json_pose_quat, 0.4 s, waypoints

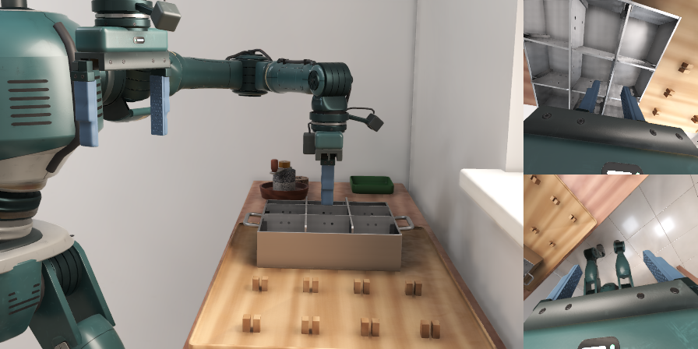R 353 -107 291, 0 0 -100, 0 -100 0, 110. L 375 386 122, 0 0 -100, 47 -88 0, 38. Base. Camera 936 -726 397, -52 83 -19, 85 53 0
{"right": {"position": [0.353, -0.107, 0.291], "rotation": [0.000, 1.000, 0.000, 0.000], "gripper": 0.110}, "left": {"position": [0.375, 0.386, 0.122], "rotation": [0.000, 0.970, 0.244, -0.001], "gripper": 0.038}, "base": [0.000, 0.000, 0.000]}

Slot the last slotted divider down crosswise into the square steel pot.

{"left": {"position": [0.350, 0.359, 0.199], "rotation": [0.000, 0.970, 0.243, -0.002], "gripper": 0.070}}
